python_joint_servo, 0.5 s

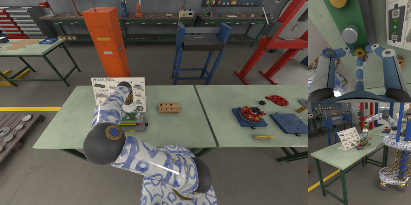R joints -88 52 -71 100 53 69 48, 415 305 993, 0 0 -100, 68 -74 0, 34, tips 0 -25 146, 22 12 146, -21 13 146. Torso joints 583. Base. Head 0 50. Camera 17 152 1604, 65 0 -76, 0 -100 0
arm.servo_j([-1.527, 0.912, -1.244, 1.749, 0.930, 1.206, 0.841])
arm.gripper.move(0.034)
arm.move_thumb(0.000, -0.025, 0.146)
arm.move_index(0.022, 0.012, 0.146)
arm.move_middle(-0.021, 0.013, 0.146)
torso.move(0.583)
base.move(0.000, 0.000, 0.000)
head.move(0.001, 0.869)

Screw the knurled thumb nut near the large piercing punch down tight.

arm.servo_j([-1.480, 0.814, -1.125, 1.744, 0.811, 1.129, 0.164])
arm.gripper.move(0.035)
arm.move_index(0.022, 0.013, 0.146)
arm.move_middle(-0.022, 0.013, 0.146)
head.move(-0.001, 0.869)
